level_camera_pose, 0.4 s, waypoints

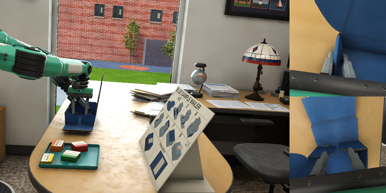R -272 429 1437, 0 100 0, -100 0 -10, 49. L -270 461 1641, 71 71 6, 8 0 -100, 20. Base. Camera 502, 2 22 97, 100 -9 0
R432607609500600500400500490049 L433615660571571506508500400020 B500500500

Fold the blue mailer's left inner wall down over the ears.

R432610609500600500400500490051 L433619662570571506508501400009
